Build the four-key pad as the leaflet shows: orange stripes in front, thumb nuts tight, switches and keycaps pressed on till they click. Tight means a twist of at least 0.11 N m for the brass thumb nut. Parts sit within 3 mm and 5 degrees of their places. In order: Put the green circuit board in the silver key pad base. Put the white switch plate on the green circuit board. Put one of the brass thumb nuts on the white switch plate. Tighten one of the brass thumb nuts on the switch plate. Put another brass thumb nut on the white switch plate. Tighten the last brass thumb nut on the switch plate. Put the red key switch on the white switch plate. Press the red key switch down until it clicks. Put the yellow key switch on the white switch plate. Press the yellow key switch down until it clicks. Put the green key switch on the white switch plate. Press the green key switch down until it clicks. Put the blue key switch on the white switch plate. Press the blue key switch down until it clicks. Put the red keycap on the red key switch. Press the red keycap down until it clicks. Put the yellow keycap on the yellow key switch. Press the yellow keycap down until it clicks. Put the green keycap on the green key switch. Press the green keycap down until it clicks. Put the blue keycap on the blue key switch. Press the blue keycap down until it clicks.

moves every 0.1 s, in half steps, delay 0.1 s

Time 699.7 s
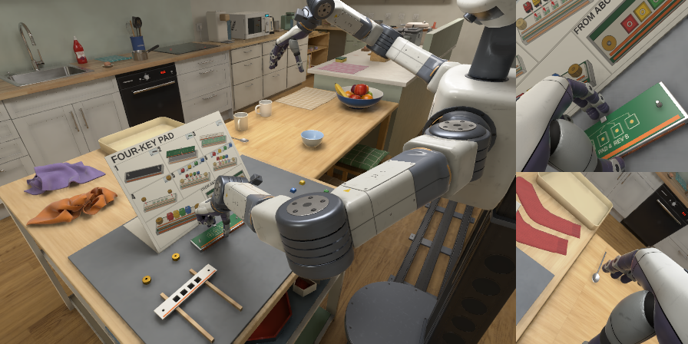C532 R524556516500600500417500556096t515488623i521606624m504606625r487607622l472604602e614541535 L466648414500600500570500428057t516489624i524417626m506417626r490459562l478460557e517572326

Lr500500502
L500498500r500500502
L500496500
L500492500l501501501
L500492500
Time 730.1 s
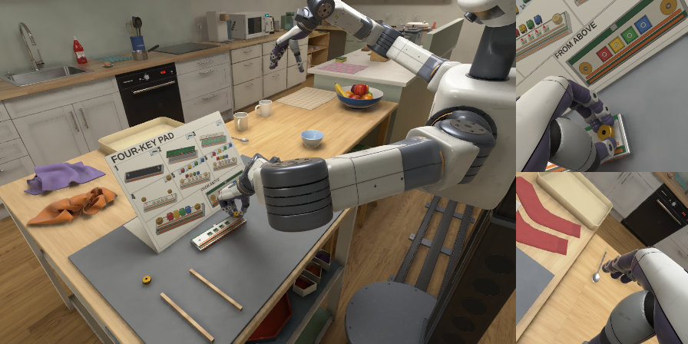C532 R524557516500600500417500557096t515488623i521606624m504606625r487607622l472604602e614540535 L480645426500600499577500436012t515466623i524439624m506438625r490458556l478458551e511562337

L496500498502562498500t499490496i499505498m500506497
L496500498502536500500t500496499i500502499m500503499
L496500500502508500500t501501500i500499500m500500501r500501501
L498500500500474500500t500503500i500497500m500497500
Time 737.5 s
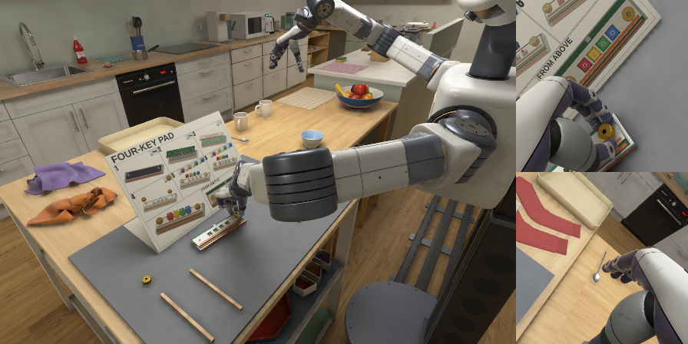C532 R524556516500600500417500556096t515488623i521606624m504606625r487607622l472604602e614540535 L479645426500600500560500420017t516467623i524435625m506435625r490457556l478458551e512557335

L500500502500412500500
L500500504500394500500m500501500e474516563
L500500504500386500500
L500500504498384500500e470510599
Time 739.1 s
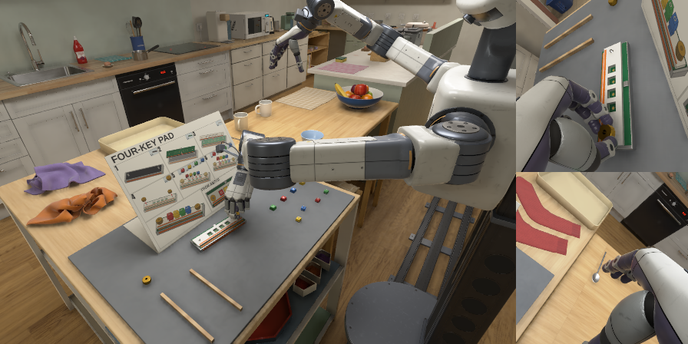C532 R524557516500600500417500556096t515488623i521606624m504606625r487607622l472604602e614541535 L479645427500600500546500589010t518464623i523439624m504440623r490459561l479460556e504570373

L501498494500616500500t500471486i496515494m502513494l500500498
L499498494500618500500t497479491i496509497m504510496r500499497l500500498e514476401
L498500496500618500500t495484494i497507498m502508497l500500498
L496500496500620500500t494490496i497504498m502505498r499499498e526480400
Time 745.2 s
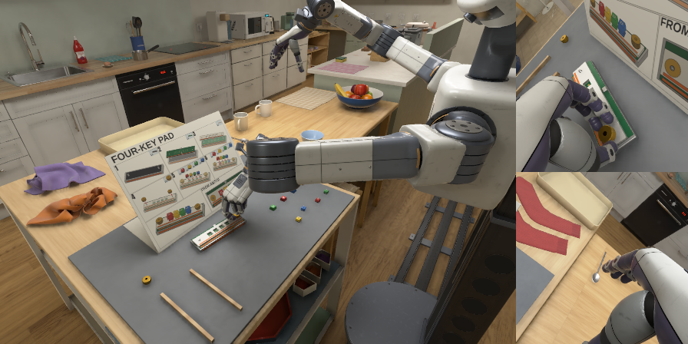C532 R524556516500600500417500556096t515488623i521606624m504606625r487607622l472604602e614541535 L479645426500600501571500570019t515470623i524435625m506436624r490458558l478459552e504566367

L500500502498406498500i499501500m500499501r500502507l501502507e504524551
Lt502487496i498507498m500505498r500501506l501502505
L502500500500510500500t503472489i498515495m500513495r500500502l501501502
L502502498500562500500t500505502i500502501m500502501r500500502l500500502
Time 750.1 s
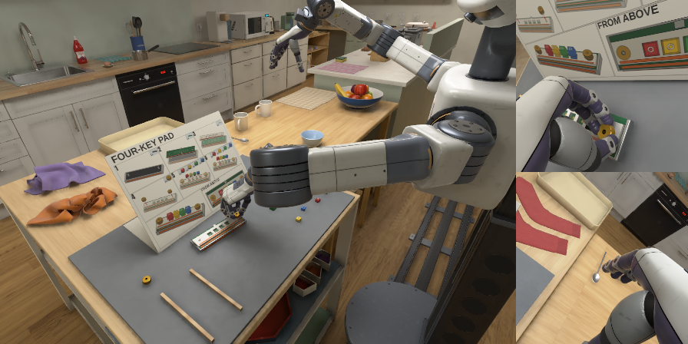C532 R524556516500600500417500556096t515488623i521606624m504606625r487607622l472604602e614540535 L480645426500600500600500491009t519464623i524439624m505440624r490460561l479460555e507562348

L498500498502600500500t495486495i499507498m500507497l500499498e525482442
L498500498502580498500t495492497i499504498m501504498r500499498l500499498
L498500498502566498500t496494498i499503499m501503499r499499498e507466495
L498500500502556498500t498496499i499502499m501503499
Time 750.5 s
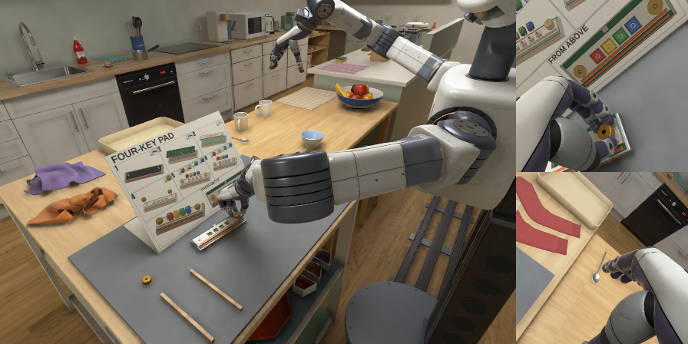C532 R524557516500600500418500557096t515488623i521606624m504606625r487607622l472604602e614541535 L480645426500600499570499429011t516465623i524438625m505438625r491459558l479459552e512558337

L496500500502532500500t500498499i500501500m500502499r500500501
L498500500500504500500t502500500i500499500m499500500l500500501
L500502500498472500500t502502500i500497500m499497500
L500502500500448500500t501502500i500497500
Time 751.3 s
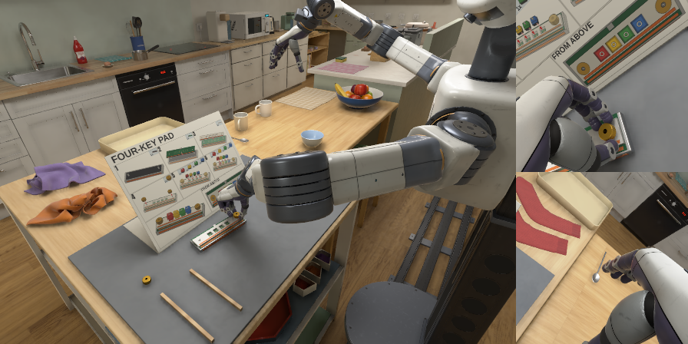C532 R524556516500600500417500556096t515488623i521606624m504606625r487607622l472604602e614541535 L479645425501600499583499444019t516469624i524435625m505435625r490459558l478459552e511559338

L500500504500382500500t499502500i500500501r500501504l501501504
L500500504500382500500t499502501i500499501r500501504l500500503e476510606
L502504502498380500500r500501504l500500503
L500500502498384500500m500499501r499499503
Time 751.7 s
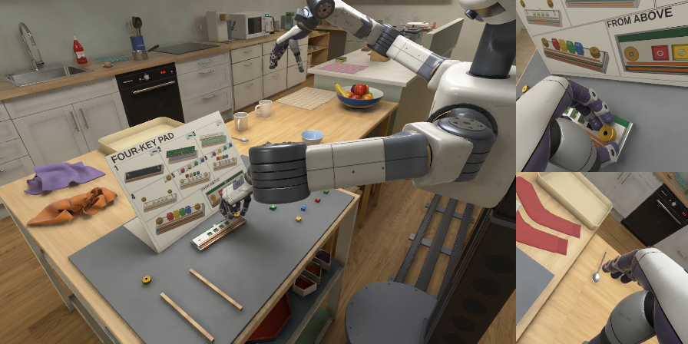C532 R524557516500600500417500556096t515488623i521606624m504606625r487607622l472604602e614540535 L479645426500600501598500521021t516471624i524435625m506435625r491460562l479460556e506562355

L500498504498384498500r500500502l500500502e494522588
L500500502498382498500r500500502
L500500502498384498500t500497500i500503500m500503500l500501502
L502502500498418498500t500493498i499504499m500504498l501501501
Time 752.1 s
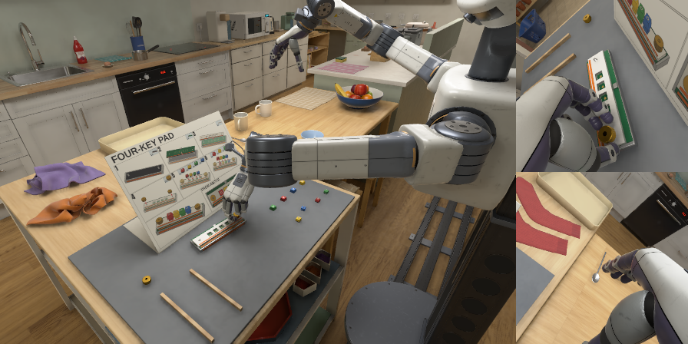C532 R524556516500600500417500556096t515488623i521606624m504606625r487607622l472604602e614540535 L479645426499600501551500586023t515472625i524435626m506434626r490460565l478460558e504568372

L500500500498466500500t500499500i500502500m500502500l501501501
L500500500500526500500t500490497i499506498m500505498e499484490
L502500500500574500500t502476491i498513496m500512495r500500497l500500498
L502500498500604500500t504465484i497518493m499517492
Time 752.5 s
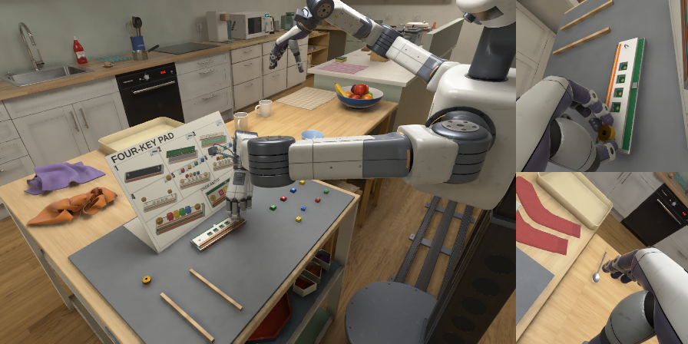C532 R524556516500600500417500556096t515488623i521606624m504606625r487607622l472604602e614540535 L479645426500600500524500597016t515468624i524438625m506437625r490460566l479461559e505570377

L502500498500614500500t502475490i498513496m500512495l501500497e498470427
L500498498500616500500m500511495r500500497l501499497
L500498498500616500500t501478491i498512496m501509496e510474413
L500500498500618500500t500480492i498510496m500508496r500500497l500500498
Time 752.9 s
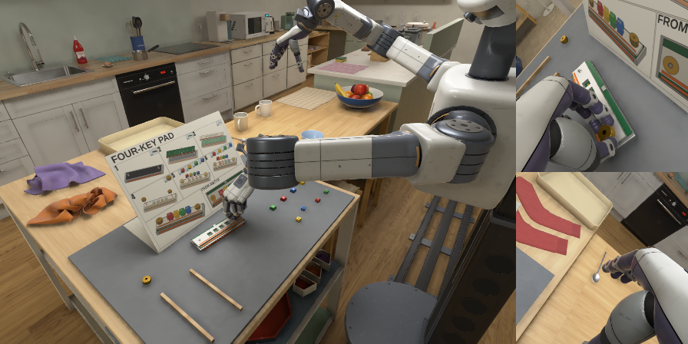C532 R524556516500600500417500556096t515488623i521606624m504606625r487607622l472604602e614540535 L479645426500600500585500553011t517466624i523439625m506439624r490460562l479461556e504565364

L500500498502618498500t499486495i499507498m500505498r500500497l500500498e524482396
L500500498502616498500t499491497i500504498m500503499l500500498
L500500498502616500500t498494498i500503499m500502499r500499497l500499498e530484413
L500500498502602500500t498495498l500499498
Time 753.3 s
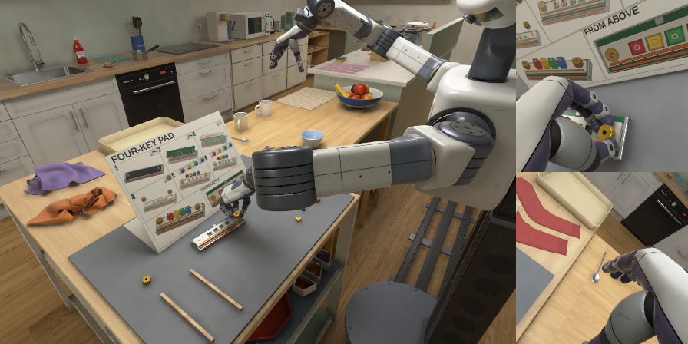C532 R524556516500600500417500556096t515488623i521606624m504606625r487607622l472604602e614541535 L479645426501600499597499474012t516466624i524439625m506438625r491460559l479460553e508561344

L498500498502580500500t499493498i499505499m500504499e513472473
L498500498502566498500t500488496i498508498m500507497r499499499l500499499
L500500500500558498500t501482494i498511497m499510496r499498499
L498500500502538500500t501483494
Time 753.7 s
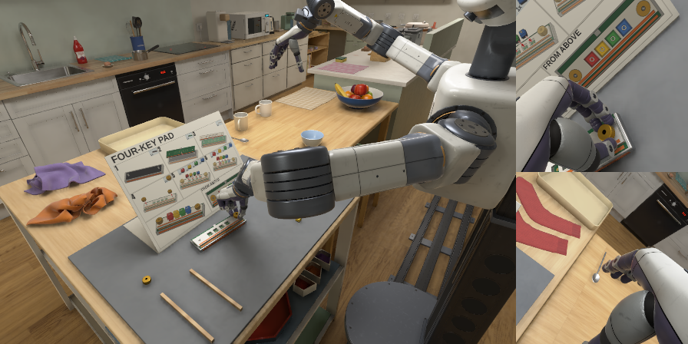C532 R524556516500600500417500556096t515488623i521606624m504606625r487607622l472604602e614540535 L479645426500600499563499423013t515466623i524438625m506437625r490459557l479459551e512556337

L498498500502516500500t500486495i499508497m500508497
Lt500491497i499505498m500504498r500499499
Lt500493498i499504499m500503499
hold
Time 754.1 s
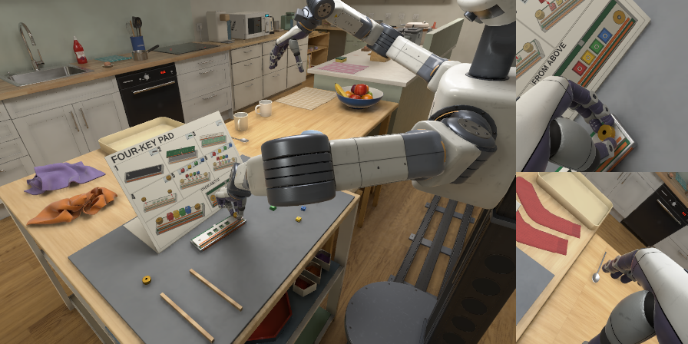C532 R524556516500600500417500556096t515488623i521606624m504606625r487607622l472604602e614540535 L479645426500600500549500413012t515466623i524439625m506438625r490458556l478458551e512553338

hold
Li499505498
hold
L498498500t499493498i499504498
hold
Lt499492497i499505498
Lt500488496i499507498m500505498
Lt500485495i499508498m500507497
L498498500500498500500t500492498i499504499m500504499
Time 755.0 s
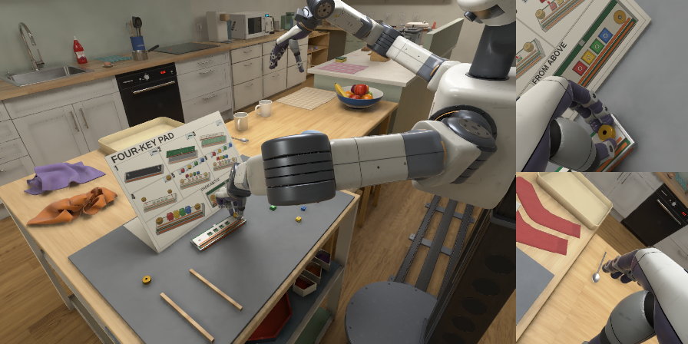C532 R524556516500600500417500556096t515488623i521606624m504606625r487607622l472604602e614540535 L479645426500600500549500413013t515466623i523439625m506438625r490457556l478458551e512553338

L498498500500496500500t500499500i499500500m500501500
L500500500500482500500t500502500i500498500m500497500e504524486
L502502498498456500500t500502500i500497500
L500502498498434500500
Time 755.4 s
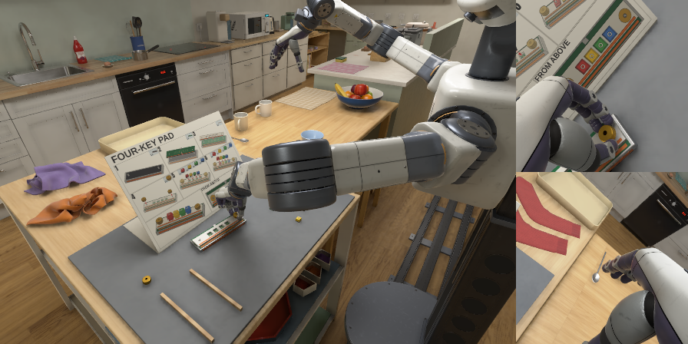C532 R524557516500600500418500557096t515488623i521606624m504606625r487607622l472604602e614540535 L479645426500600500556500417016t516468624i523437625m506437625r490457556l478458551e512554337

L500498502500416502500t500501500
L500500504500400502500
L502500504500388500500
L502500504500384500500t500501500i500501500r500500501e470514589
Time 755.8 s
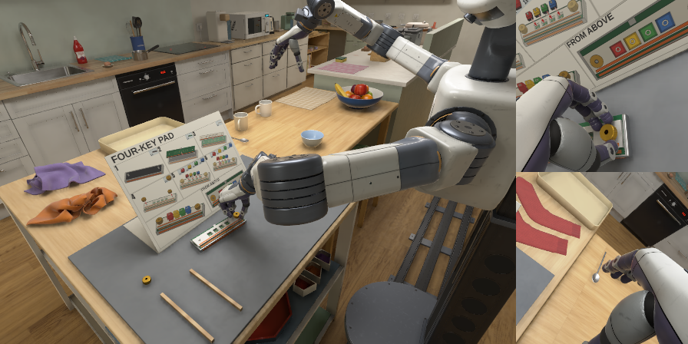C532 R524556516500600500417500556096t515488623i521606624m504606625r487607622l472604602e614540535 L479645425500600500594500466019t515469624i523435625m506436625r490457556l478458551e510561340

L502500504500382500500e472510601
L502502504498382500500
L502504502498384500500e484520601
L500502502498384500500
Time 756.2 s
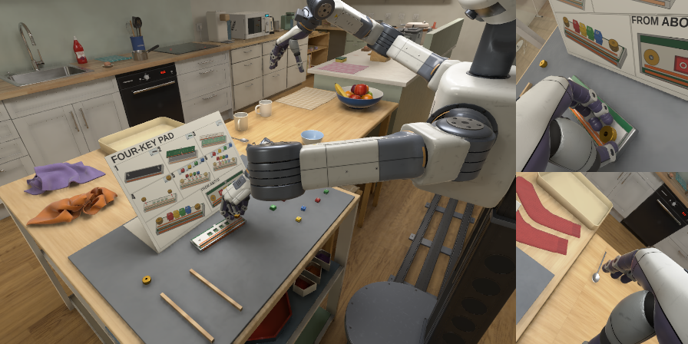C532 R524557516500600500417500556096t515488623i521606624m504606625r487607622l472604602e614540535 L479645426500600501589500546019t515470624i523436625m506436625r490457557l478458551e505565358

L500500502498382498500m500499500r500501502l500501501
L500498502498382498500e502530573
L502502502498410498500t500497500i500501500m501501500r500502509l501502508
Lt501484495i499508497m500508497r500501506l501501506
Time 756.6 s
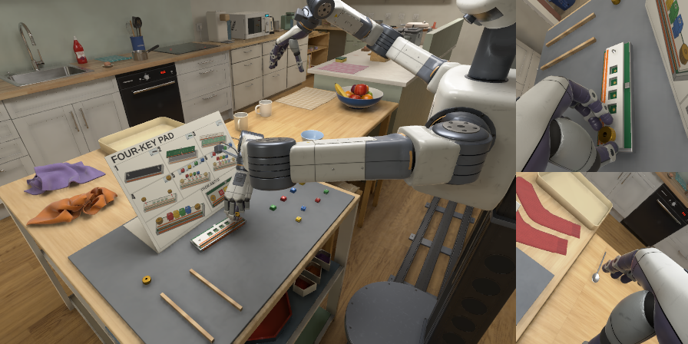C532 R524556516500600500417500556096t515488623i521606624m504606625r487607622l472604602e614541535 L479645426499600500527500596020t515470624i523436625m506435625r490458558l478459552e504571374

L502502500500514498500t503469487i498516494m500515493r500500502l501500503
L500498498500566500500t505461479i497521492m499519491r500500497l500500498
L500498498500598500500i497520492r500500497l500500498e496466447
Re500500500 L502498496500612500500m499518492r500500497l500500498
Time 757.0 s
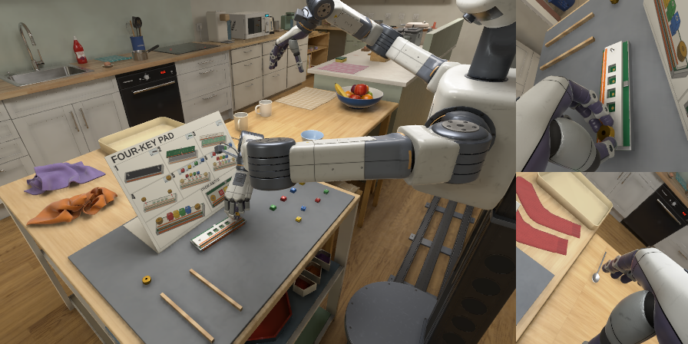C532 R524557516500600500417500556096t515488623i521606624m504606625r487607622l472604602e614541535 L479646427500600500544500590010t516465623i523440624m506439623r490459562l479460556e504571375

L502498496500618500500t504466482i498517493m500516493r500500497l501499498
L500498496500618500500t502471486i498514494m500513494l501499498
L500498496500620500500t500477490i498511496m500510495r500499497l500499498
L498498498500618500500t499484494i498506498m499507497l500500498
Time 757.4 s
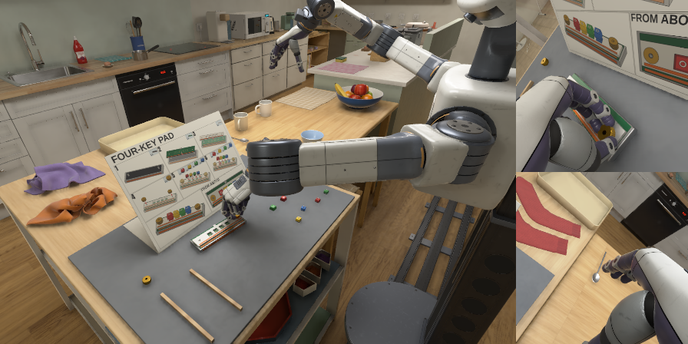C532 R524556516500600500417500556096t515488623i521606624m504606625r487607622l472604602e614541535 L479645426500600500596500529010t517465623i524441624m506439624r490459559l479460554e505564360

L498498496502618500500t498489497i498504499m500504499l500500498e530486397
L498498496502618500500t498492498i499502499m500502499r499499498l500499498
L498498496502606500500t498493498m500501499e526480437
L498500498502584500500t498494498i499503499m500502499r499499499
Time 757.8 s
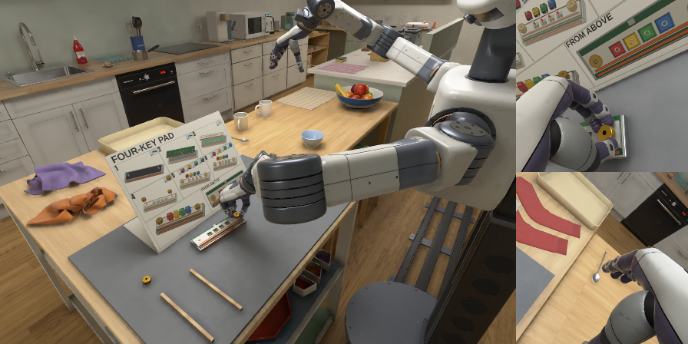C532 R524556516500600500417500556096t515488623i521606624m504606625r487607622l472604602e614541535 L479645426500600499586499450013t517466624i524439625m506438625r490458556l478459551e510562340

L498500498502570500500t498492498i499505499m500504499r500499500e510468485
L498500498502562500500t499484494i498509497m500508497l500500501
L496498498502544500500t500479491i498512496m500511495
L496498500502520500500t500480492i498511496
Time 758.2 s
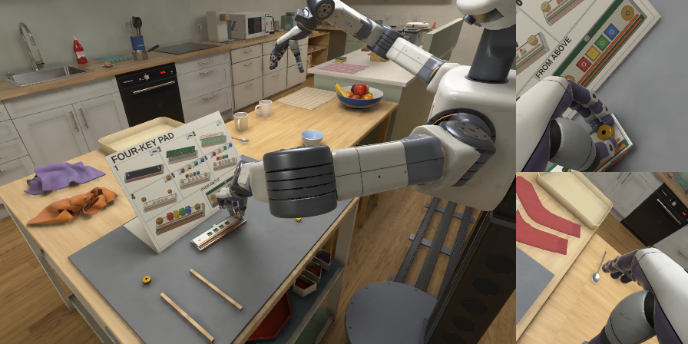C532 R524556516500600500418500557096t515488623i521606624m504606625r487607622l472604602e614541535 L479645426500600500553500415012t516465623i523439625m506438625r490457556l478458551e512556336

L496498500500506500500m500511496
Lt500481493m500510496l501500499
Lt500482493i498510497
L498498500500498500500t500488496i499507498m500506498
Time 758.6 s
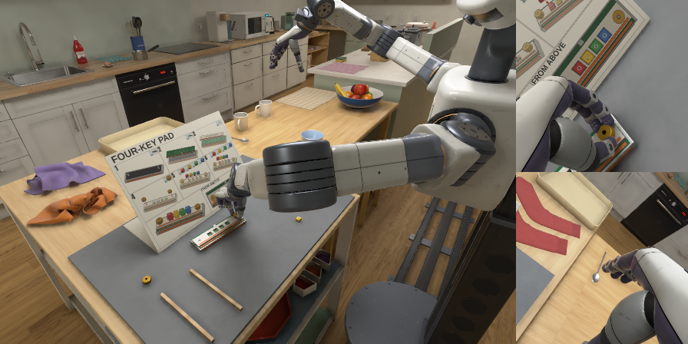C532 R524556516500600500417500556096t515488623i521606624m504606625r487607622l472604602e614541535 L479645425500600500549500413011t516465623i524439625m506439625r490457556l478458551e512555337

L498498500500496500500t500497499i500501499m500501499l500500501
L498500500500486500500t500501500i500498500m500498500
L500500500500464500500t500502500i500497500m500497500
L500500500500446500500
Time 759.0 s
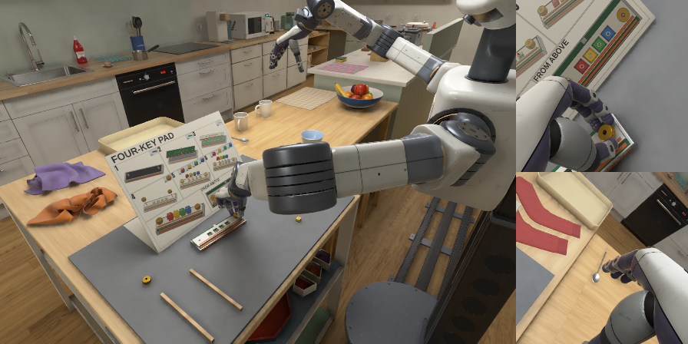C532 R524556516500600500417500556096t515488623i521606624m504606625r487607622l472604602e614541535 L479645425500600499555499416015t516467624i524437625m506437625r490457556l478458551e512555337

L500500500500434500500t500501500
L500500502500416500500m500501500
L500500504500396500500m500501500
L500500504500386502500e470514583
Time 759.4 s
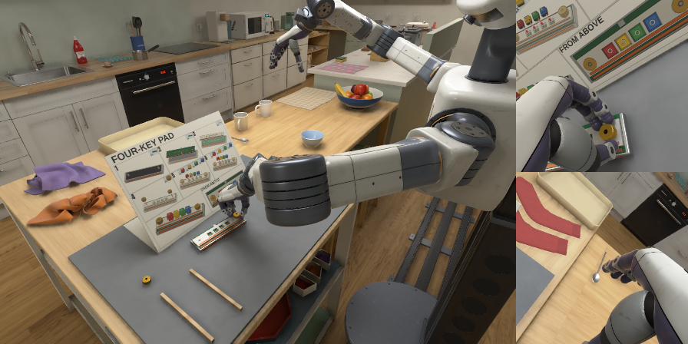C532 R524556516500600500417500556096t515488623i521606624m504606625r487607622l472604602e614541535 L479645425501600500590499456018t516469624i524436625m506436625r490457556l478458552e511561338

L502500504500384502500
L500500504498384500500e474512606
L500502502498384498500t500499499
L500502502498384500500t500498499e486518599
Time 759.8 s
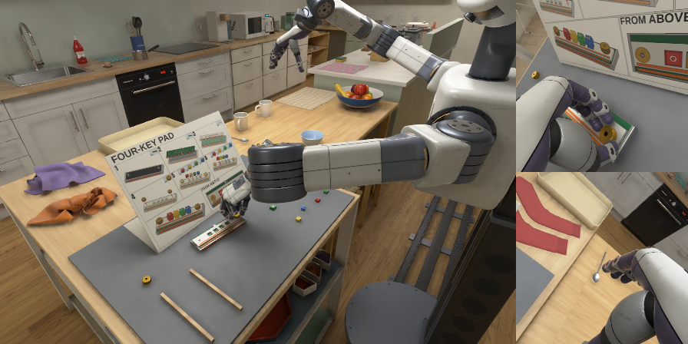C532 R524556516500600500417500556096t515488623i521606624m504606625r487607622l472604602e614540535 L479645426500600501594500535019t516470624i524436625m506436625r490457556l478458552e506564355

L502504502498382500500
L500500504498382498500
L500500502500386498500t500503501i500503501m500502501r500503510l501503508e503530563
L500502500500426498500t500493499i499504499m500504499r500503509l501503507
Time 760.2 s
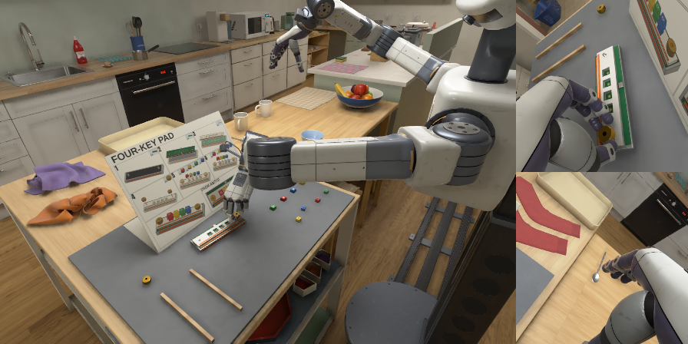C532 R524556516500600500418500557096t515488623i521606624m504606625r487607622l472604602e614541535 L479645426500600500538500592018t516469623i524436625m506436625r490457556l478458552e504569372

L500500500500478500500t502476492i498512496m500512495r500501505l501501504
L502500500500538500500t505461481i497519492m499519490r500499498l501499498
L502500500500582500500t504465483i497516494r500500497
L502498498500606500500t502473488i498513495m499515493r500500497l501500498e497466441
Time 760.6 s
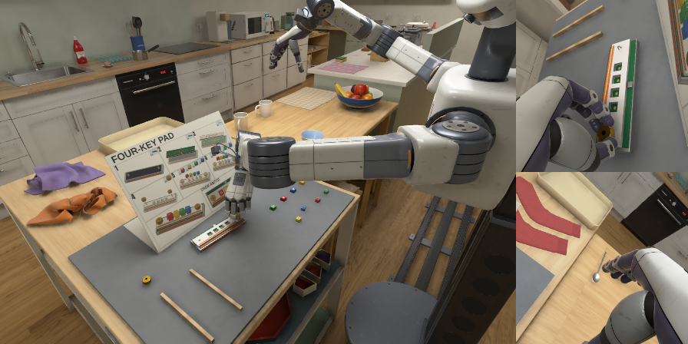C532 R524557516500600500417500556096t515488623i521606624m504606625r487607622l472604602e614541535 L479645427500600500534500594010t517465623i524441624m505438624r490459562l479460556e505571376

L502498496498616500500t499479491i498510496m501513494r500500497l500500498
L503498494498616500500t496481492i498509497m501511495l500500498
L500498496500618500500t495483493i498507498m501509496r500499497l500500498e511474403
L500498496500618498500t494487496i499504499m500507498l500499498
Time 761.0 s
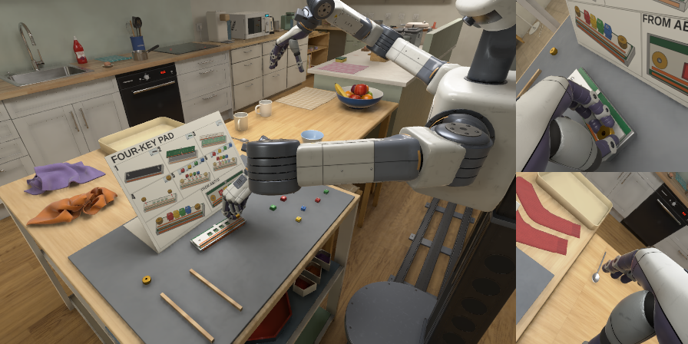C532 R524556516500600500417500556096t515488623i521606624m504606625r487607622l472604602e614541535 L479645426500600500591500541009t520464623i524441624m505439624r490459559l479460554e505566363

L501500494500618500500t493490497i499503499m501506498r500499497l500499498e526480398
L499500494502618500500t494493497i499501499m501505498
L499500494502616500500t494495498i499500500m501503499r500499498l500499499e532488413
L497500494502600500500t496496499i500499500m500503499e522476446
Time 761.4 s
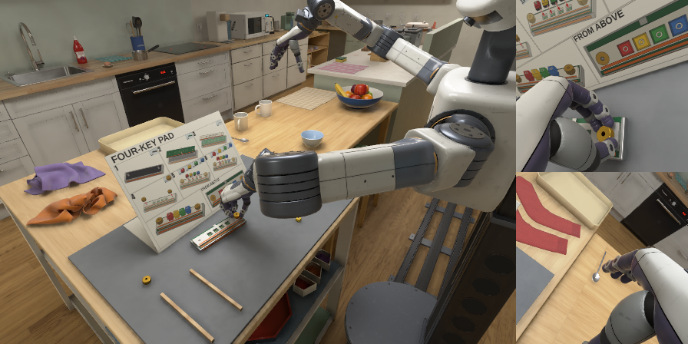C532 R524557517500600500418500557096t515488623i521606624m504606625r487607622l472604602e614542535 L479645426501600499592499460012t516467624i523440624m506438625r490458556l478459552e509562343

L499500494502578500500t497492498i500501500m500506498r499499500
L498500496500564500500t498485495i499506498m499509496
L498500498502556500500t500486495e501468506
L496500500502536500500i499508498
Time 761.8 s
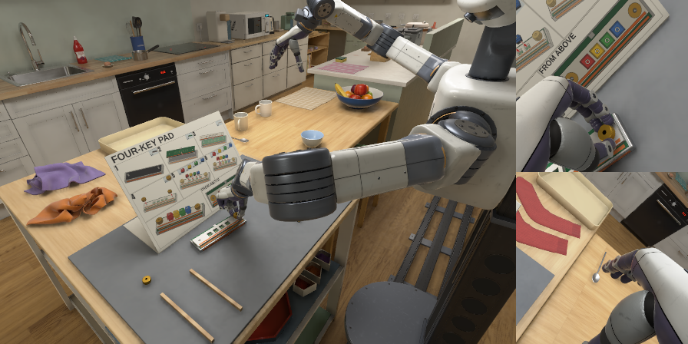C532 R524557516500600500417500556096t515488623i521606624m504606625r487607622l472604602e614540535 L479645425500600499558499418012t513466623i524439625m506438625r490457556l478458551e512557336

Lt501488496m500509497
Lt501486496
hold
Lt501488496i499505498m500507497
L498500498500498500500t500494498i499502499m500503499
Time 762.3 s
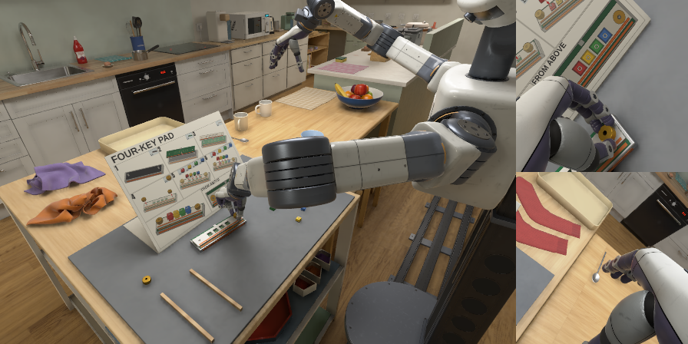C532 R524556516500600500417500556096t515488623i521606624m504606625r487607622l472604602e614540535 L479645426500600500549500413012t514467624i524440625m506439625r490457556l478458551e512554337

L500500498500494500500t500500499i500499500m500499500e503510490
L502502498500476500500t500502500i500498500m500498500e504532482
L502502500500450500500t500503500i500497500m500497500e505554478
Re498502500 L500500500500432500500e501564488
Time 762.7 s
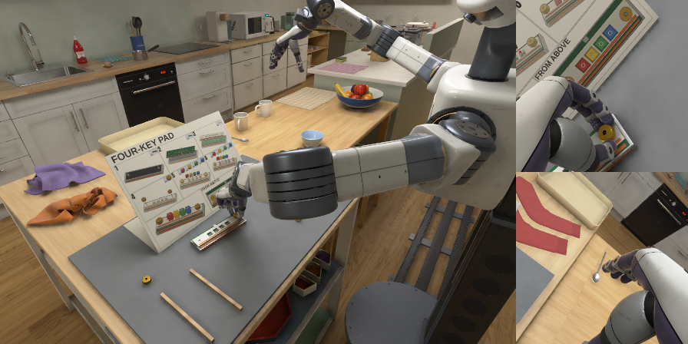C532 R524556516500600500417500556096t515488623i521606624m504606625r487607622l472604602e614541535 L479645425500600500558500419016t514468624i524437625m506436625r490457556l478458551e512556336

Re498502500 L500500500500414500500e493560509
L500500502500398500500
L500500504500388502500
L499500506500384502500e467516593
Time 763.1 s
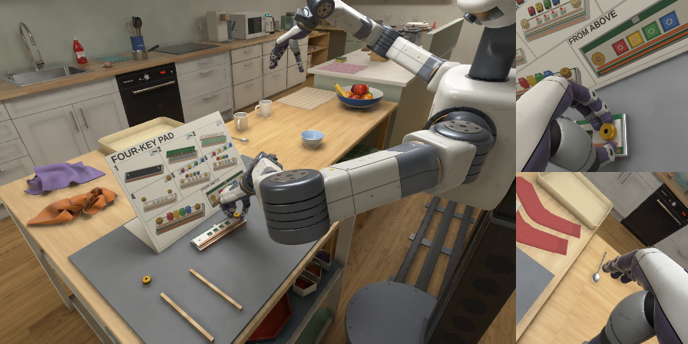C532 R524556516500600500417500556096t515488623i521606624m504606625r487607622l472604602e614541535 L479645425501600500595500469020t514470624i524435625m506435625r490457556l478458551e511568337

Re502498500 L502500504498384500500t500501500r500502502l500501502
L502500504498386500500t501499501i500501501m500503500r501502510l501503508
L502498504498418500500t501495499i499502500m500503499r500502509
L502502500498466500500t503479494i498509497m499510496r500500504l501501504
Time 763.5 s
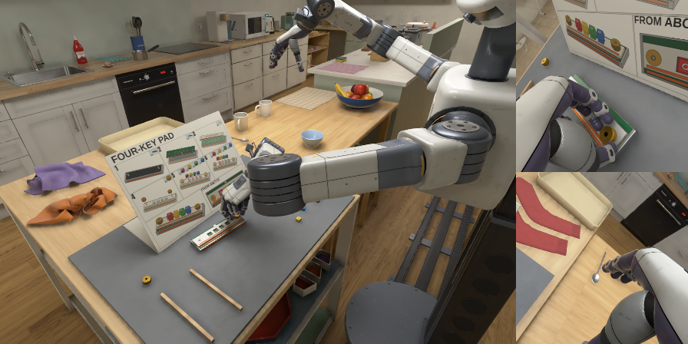C532 R524556516500600500417500556096t515488623i521606624m504606625r487607622l472604602e614540535 L479645426499600501588500547019t514470624i524436626m506436625r490460562l478461556e506571356

L500500500498526498500t504467486i498517494m499516493r500499497l500499498e502488486
L500500498498574498500m499515493r500500497l501500497
L500500498500602500500t504471487i498514495r500500497l501499497e516474415
L500500498500614500500t503473489i497511496m500512495r500500497l501499498
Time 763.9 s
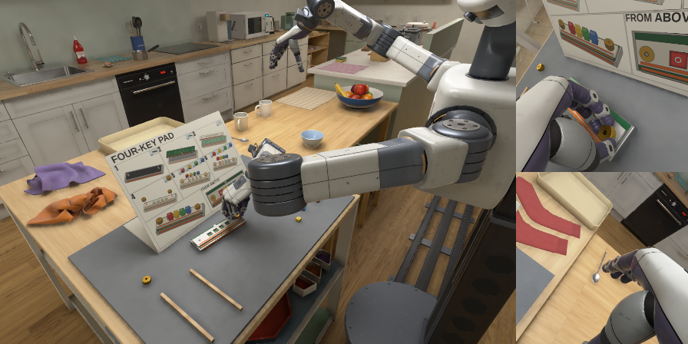C532 R524556516500600500417500556096t515488623i521606624m504606625r487607622l472604602e614540535 L479645426500600500597500524011t515466624i524440625m506440624r490459562l479461556e506570355

L500500498500616500500t502478491i498509497m500509496l500499498
L498500498500618500500t501483494i499507498m500507497r500499497l500500498e532482415
L500500498502604500500t500488496i499505499m500505498r500499497l500500498
Re502498502 L500500498502586500500t499492497i499503499m500503499l500499498e516470468
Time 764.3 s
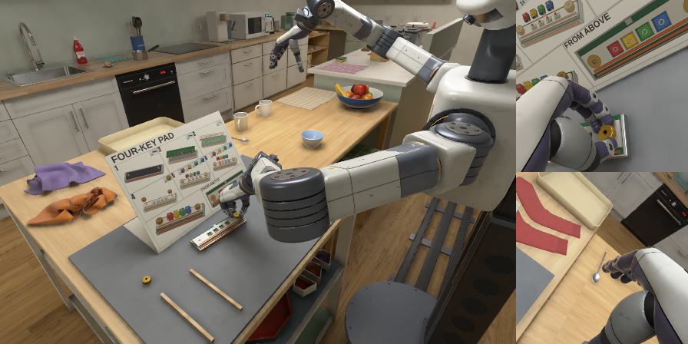C532 R524556516500600500417500556096t515488623i521606624m504606625r487607622l472604602e614541535 L479645425500600499585499447012t516466624i524438625m506439624r490459559l479460553e511567337

L500502498502570498500t498495498i499502499m500502499r500499498
L498500500502560498500t498497499i500502499m500502499l500499499
L498500500502536500500t499493498i499505498m500505498
Lt500487496i499507498m500507498
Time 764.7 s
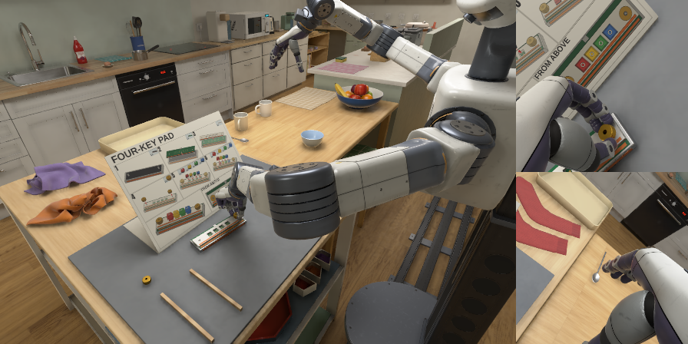C532 R524556516500600500417500556096t515488623i521606624m504606625r487607622l472604602e614541535 L479645425500600500551499414014t516467624i524437625m506438625r490458556l478459552e513562333

L500500500500502500500t500485495i499508498m500507497
Li499507498r499499500
hold
Lt499488496m500506498
Lt499494498i500503499m500503499
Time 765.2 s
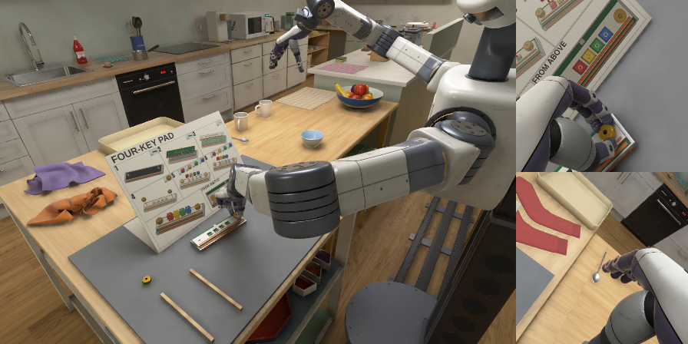C532 R524556516500600500417500556096t515488623i521606624m504606625r487607622l472604602e614541535 L479645425500600500549500413012t516466624i523438625m507439624r490457556l478459551e513561333

L500498500500498500500t500501500i500499500m500499500r501501500
L500498500500492500500t500502500i500498500m500498500
L500498500500486500500t500503500i500496500m500497500
L502500500500468500500
Re500500500 L504500500500444500500i500498500m500498500e500540496
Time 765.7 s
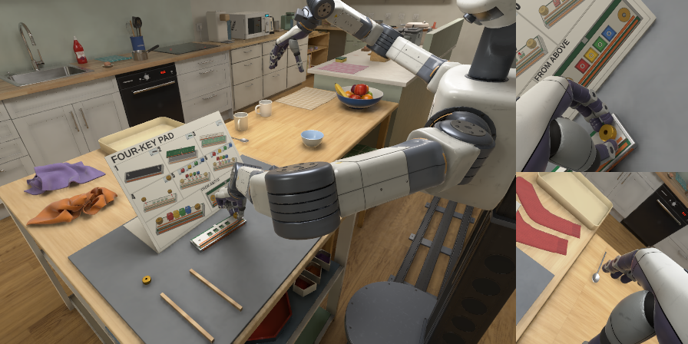C532 R524556516500600500417500556096t515488623i521606624m504606625r487607622l472604602e614541535 L479645425500600500554500416017t516468624i524436625m507437625r491458557l478459551e513562333

L502500502500424500500t500502500m500498500r500501502l500502502e499560506
L498500500500408500500
L498500502500398502500
L500500504500392502500t500502500r499500503l501501502
